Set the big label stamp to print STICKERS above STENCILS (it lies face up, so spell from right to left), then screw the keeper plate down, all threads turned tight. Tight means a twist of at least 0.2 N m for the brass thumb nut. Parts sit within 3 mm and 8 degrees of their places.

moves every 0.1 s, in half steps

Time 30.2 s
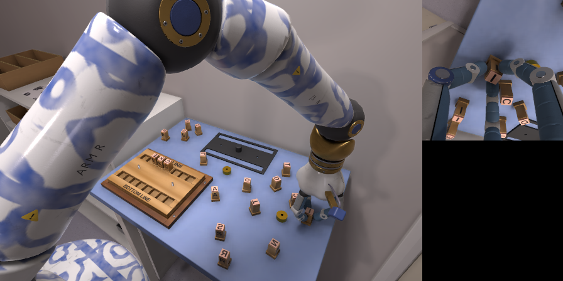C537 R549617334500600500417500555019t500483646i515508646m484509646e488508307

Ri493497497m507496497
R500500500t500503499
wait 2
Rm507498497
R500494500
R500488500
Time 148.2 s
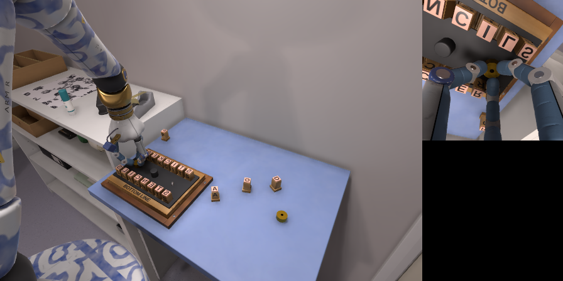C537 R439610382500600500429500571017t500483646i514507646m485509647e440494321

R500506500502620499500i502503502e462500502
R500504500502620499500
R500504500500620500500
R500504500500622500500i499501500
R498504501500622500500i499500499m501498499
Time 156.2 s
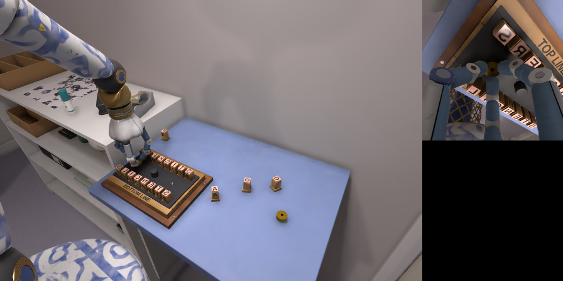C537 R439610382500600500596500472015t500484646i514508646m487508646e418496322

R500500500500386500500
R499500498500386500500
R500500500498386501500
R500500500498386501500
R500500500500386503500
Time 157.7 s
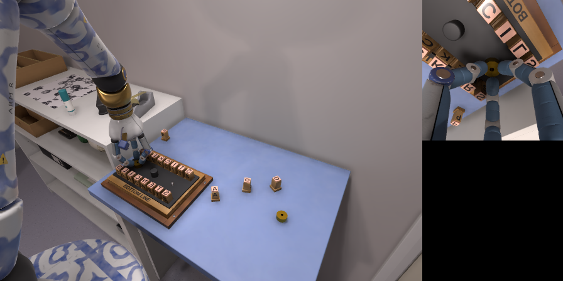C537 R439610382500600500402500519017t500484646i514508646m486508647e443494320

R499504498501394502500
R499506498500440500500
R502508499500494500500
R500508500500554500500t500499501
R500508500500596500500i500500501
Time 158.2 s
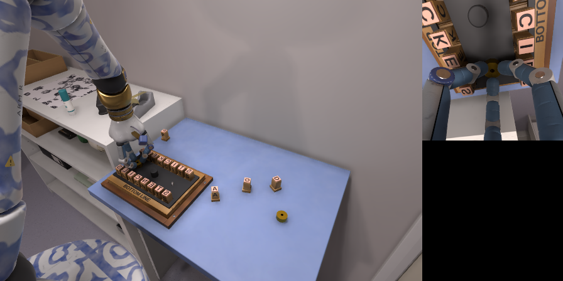C537 R439611382500600500401500487016t500485646i514508646m486509647e444495321

R500506500500616500500
R500506500500620500500t500498502
R500508500500620500500m500499500
R499508498500620500500
R499506498500620500500
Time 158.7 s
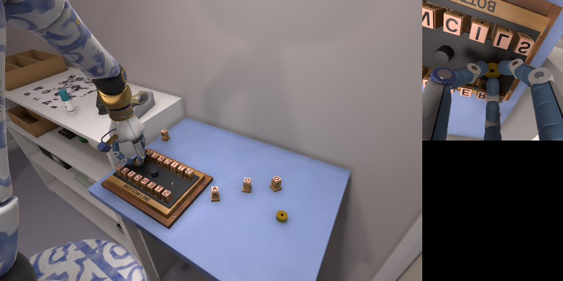C537 R439611382500600501434500575016t500485646i514508647m485509647e437494321

R500508500500620500500t500497502
R500508500500620500500t500497501e464504507
R500506500500618500500e463504506
R500506500500620500500t500497501
R500506500502620499500t500497501m501499499
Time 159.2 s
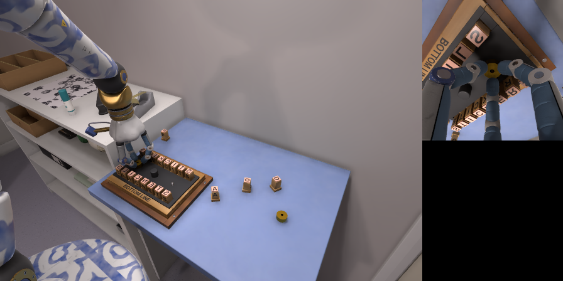C537 R439611382500600500546500589017t500483647i514508647m485509647e428495322

R500506500502618499500
R500506500500620500500
R500504500500620500500m501498500
R500504500502618499500t500501500
R500504500502620499500i500502501
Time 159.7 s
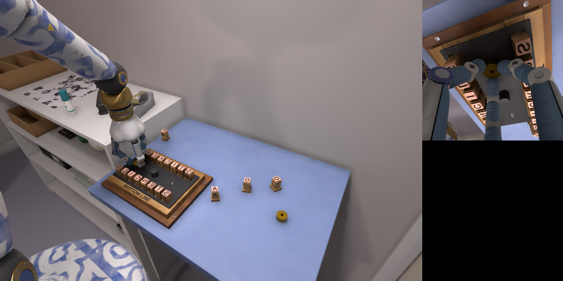C537 R439611382500600500600500499019t500481648i514507647m485509647e420496322

R500504500500620500500t500502500
R500504500500620500500t500503499m502497499
R500504500500618500500i500501500e454518505
R498504501502618499500t500503499
R498504501502612499500m502496499
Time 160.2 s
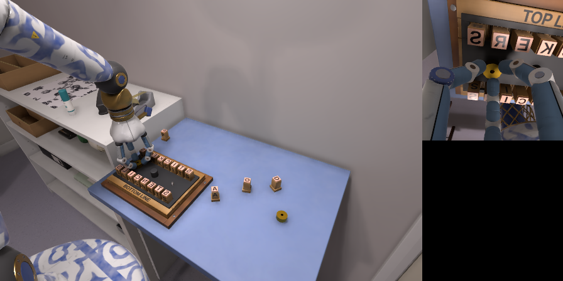C537 R439611381500600500545500411019t500482647i515509647m486510647e410500323

R501502502502572499500t500504498
R501502502500526500500i498500499
hold
hold
R500496500500492500500i498499499m502495499
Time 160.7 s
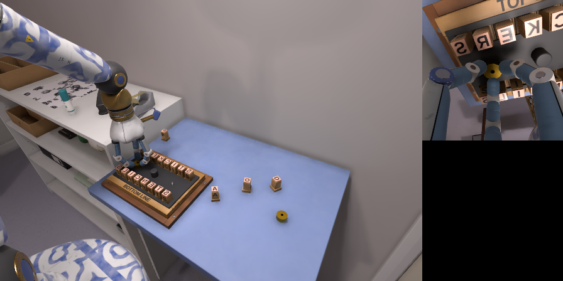C537 R439611381500600500516500401019t500482647i515509647m486509647e407501323

R500492500500476500500t500504498
R501494502500442500500
R500496503500406500500t500500501i500499500m501499500
R500498500500388500500t500498501m500501500
R500498500500386500500m501502500
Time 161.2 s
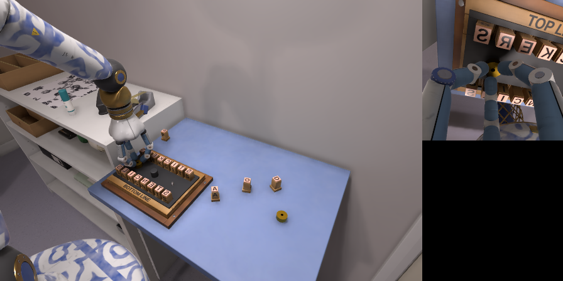C537 R439610382500600500572500431015t500485646i514508646m486506647e413498322

R500500500500386500500m500502500
R500500500500386500500m500502500
R500500500498386501500
R500500500498386501500
R500500500500386503500
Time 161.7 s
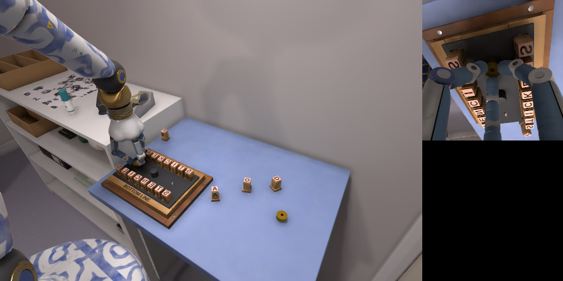C537 R439610382501600500595500531016t500484646i514508646m486508646e423495321

R500500500500386503500e526494496
R502500499500386500500
R499500498500386500500
R500500500498386501500
R500500500498388501500
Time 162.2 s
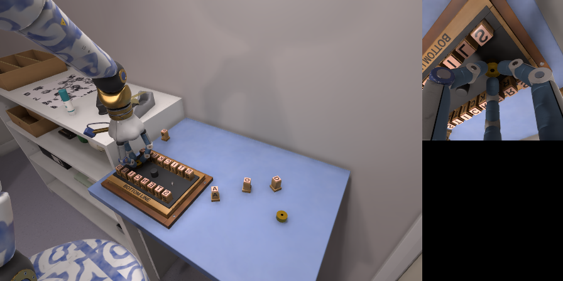C537 R439610382500600500518500598016t500484646i514508646m486508647e430494321

R500500500500386500500
R500498500500386500500
R500498500500386500500
R500500500498386501500
R500500500498386501500
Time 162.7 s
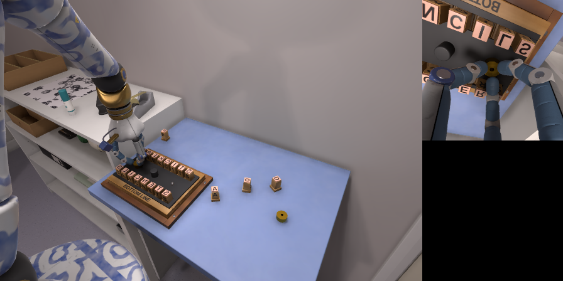C537 R439610382500600500421500562016t500484646i514508646m486508647e438494321

R500500500501386502500e523502499
R499502498501386502500
R499504498500396500500
R500508500500440500500
R500510500500496500500
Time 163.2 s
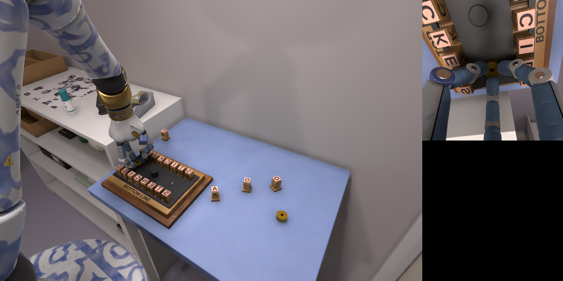C537 R439611382500600500403500476016t500484646i514508646m486508646e444495321

R500508500500554500500t500499501i500500501
R500508500500596500500
R502508499500614500500i500501501m499500500
R500508500500620500500t500498501
R500508500500620500500
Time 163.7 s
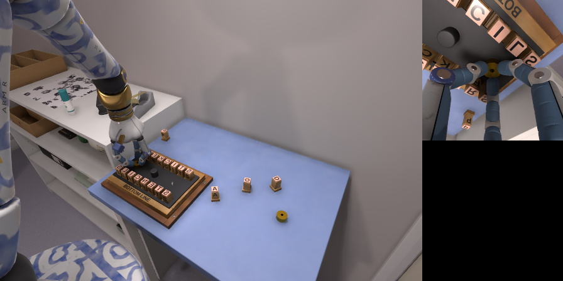C537 R439611382500600501415500553016t500484646i514508646m486508646e439494321

R500508500500620500500i501501501
R502508499500620500500
R502508499500620500500t500498502
R499508498500620500500e463504506
R499508498500620500500m500500501e461506507
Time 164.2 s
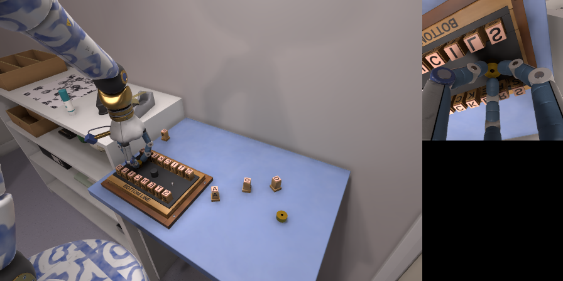C537 R439611382500600500497500600016t500484646i514508646m485508646e431494321

R500508500500620500500t500497501i501501501
R500508500500620500500
R500508500500620500500
R500508500500620500500
R500506500500620497500
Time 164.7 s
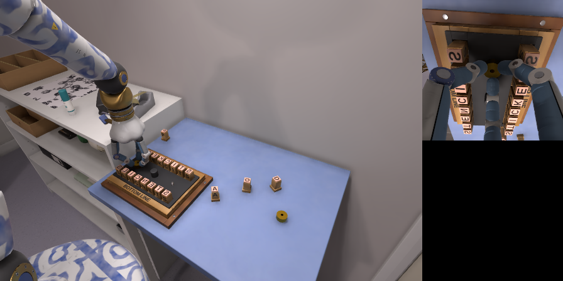C537 R439611381499600500593501537017t500483647i514508646m485509647e423496322

R500506500500618497500t500498501m501499499
R498506501502620499500
R500506500500620500500i501502501m501498499
R500506500500620500500e456520507
R500504500502622499500t500501500
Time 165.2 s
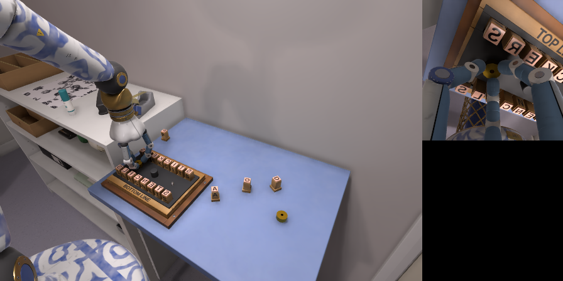C537 R439611381500600500576500435020t500481648i515508647m485509647e413499323

R498504501502620499500t500502500
R500504503500612500500
R500504503500572500500t500503499m501497499
Ri499500500
R500502500m501496500
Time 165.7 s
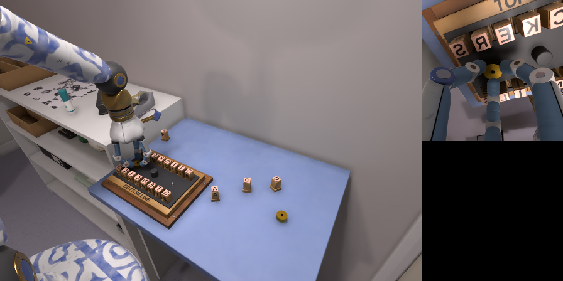C537 R439611381500600500511500401020t500482648i516510647m485510646e406502324

Rt500503499i498499500
Rt500503498m502495499
R500496500500494500500t500504498i498498499m502495499
R500492500500478500500
R500494503500440500500
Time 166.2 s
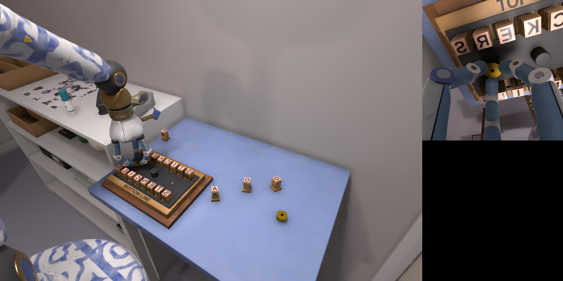C537 R439611381500600500519500402016t500485646i514509647m485506647e406501323

R500498503500404500500t500501500m501499500
R500498500500390500500t500499501m500502500
R502498499500386500500t500498501m501503500
R500500500501384502500m500503500
R500500500498386501500e530490498
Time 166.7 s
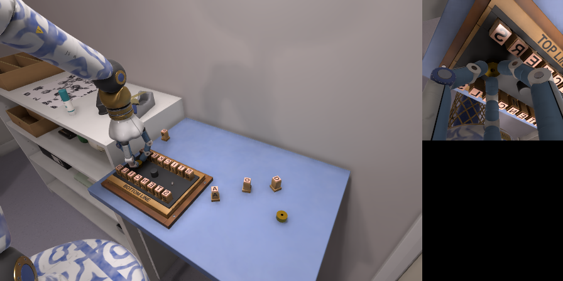C537 R439610382500600500593500464016t500484647i514508647m486507647e416497322

R502500499498386501500
R500500500498386501500
R500500500500386500500
R500500500500384500500
R500498500498384501500
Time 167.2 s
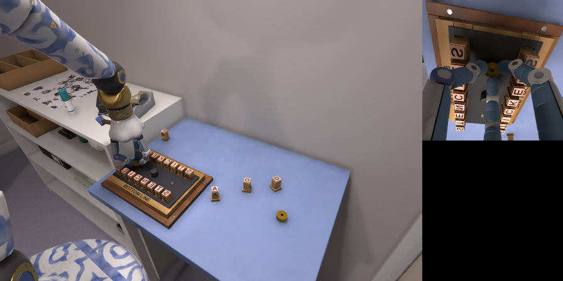C537 R439610382501600500583499556017t500484647i514508647m486508647e425495321

R500500500498384501500
R499500498498386501500
R499500498498386501500e523496499
R500500500500386503500
R500500500501386502500
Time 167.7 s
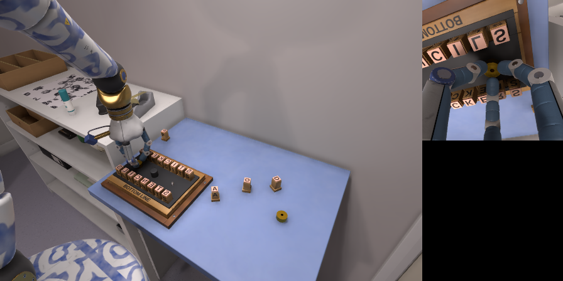C537 R439610381500600500477500597017t500484647i514508647m486508647e432494321

R500500500500386500500
R500500500500386500500
R500500500498384501500
R500500500498384501500
R500502500500386500500
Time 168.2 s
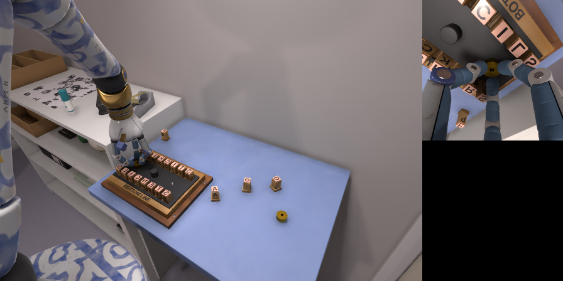C537 R439610382500600500403500525017t500484647i514508647m486508647e441494321

R500504500501394502500e521502500
R500508500501438502500
R500510500500494500500i501500500
R500510500499554498500
R500510500500598500500i502499501
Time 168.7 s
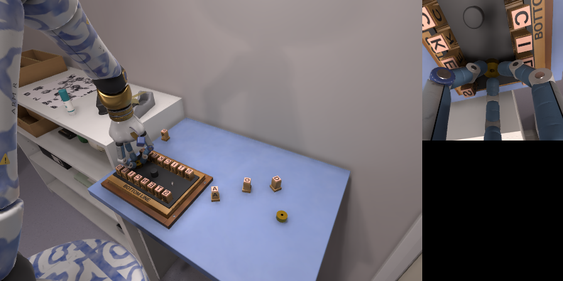C537 R439611382500600500400500494017t500484647i513509646m486509647e442494321

R500510500500614500500
R502508499500618500500
R502508499500620500500i502500502m500499500
R500508500500622500500
R499508498499622498500
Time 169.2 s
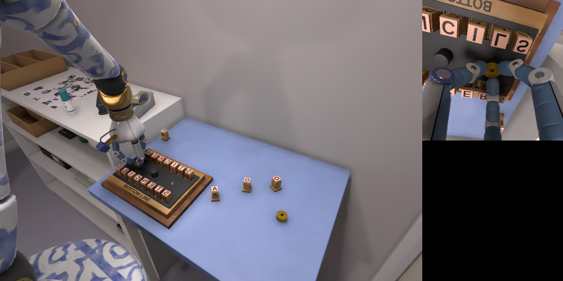C537 R439611382500600501438499578017t500484647i514508646m486509647e435494321

R499510498499620498500
R499508498500620500500i503500502
R502508499500620500500
R500508500500618500500e460508506
R499508498499620498500
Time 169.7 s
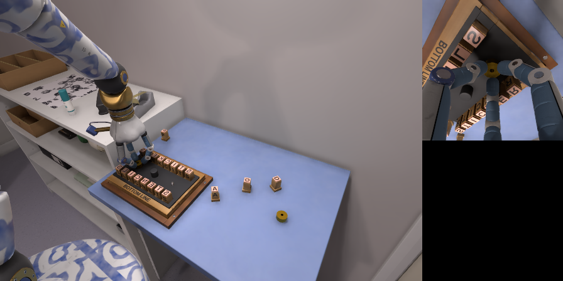C537 R439611382499600500551500586017t500484647i514508646m485509647e427495322

R499508498499622498500m501499499
R500508500502620499500
R500508500502620499500i503501502m501498499
R500508500500620500500
R498508501500620500500i503501502m501498500
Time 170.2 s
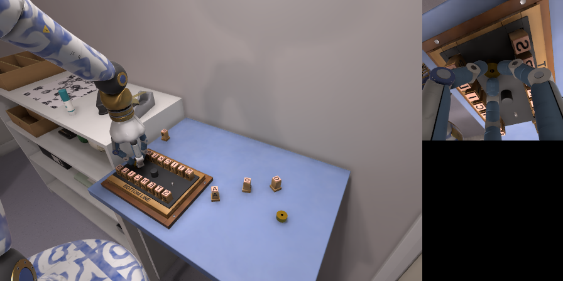C537 R439611381500600500600500493017t500484647i514508647m486509646e418497322

R498508501499620498500
R500506500499620498500t500499500
R501506502502620499500
R501506502502618499500i499500499e454524505
R501504502502612499500
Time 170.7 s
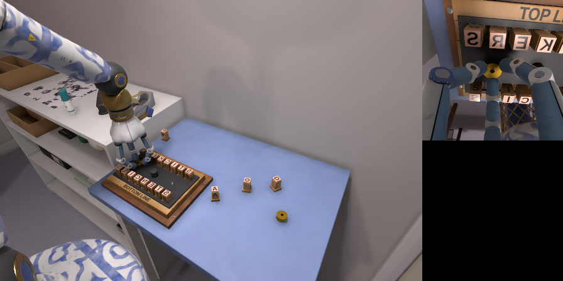C537 R439611381500600500539500408019t500483646i517509648m486509647e408501323

R500504503500572500500i498500499
Ri497500499
Rt500499501i497499498
Ri496499498
hold
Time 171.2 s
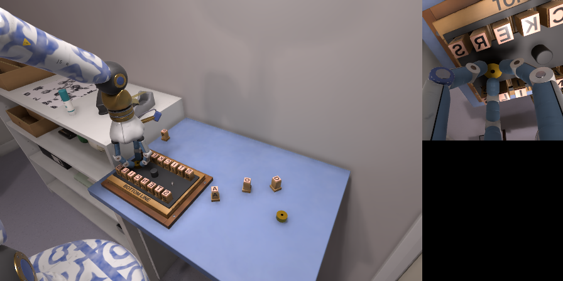C537 R439611381499600500510500400018t500484646i516509647m486509647e405503324

R501498502502492499500t500499501m501497499
R501492502502478499500i496498498
R500494500499442498500
R500498500499406498500t500501500i500499500m501499500
R500500500500388500500i501500501m500501501
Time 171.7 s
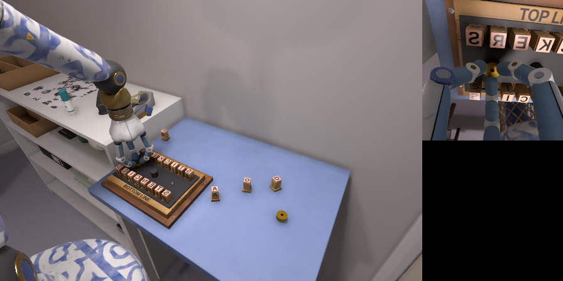C537 R439611381501600500559500419016t500483647i513507646m486506646e408500323

R500498500498386501500i502501501m500502500
R500498500498386501500
R500500500498386501500m500501500
R500500500501386502500e530490498
R500500500501386502500
